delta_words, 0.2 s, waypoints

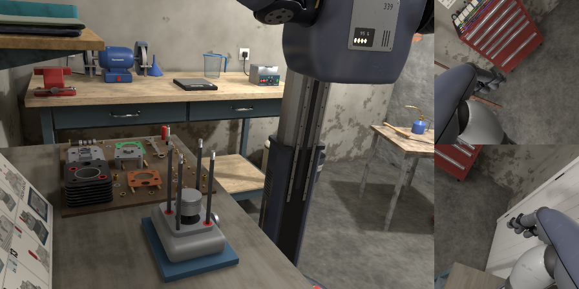R 249 -52 424, 0 100 0, 26 0 -96, 96, tips 15 -12 123, 21 106 124, 4 106 125, -13 107 122, -28 104 102. L 725 -85 613, 0 100 0, -27 0 96, 96, tips 15 12 123, 21 -106 124, 4 -106 125, -13 -107 122, -28 -104 102. Base. Camera 1286, 3 36 93, 100 -7 0

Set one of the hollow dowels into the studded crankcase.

R up 1 near 1 tipaway 0t500500500i500500500m500500500r500500500l500500500 L up 1 near 1 tipaway 0 B520500499
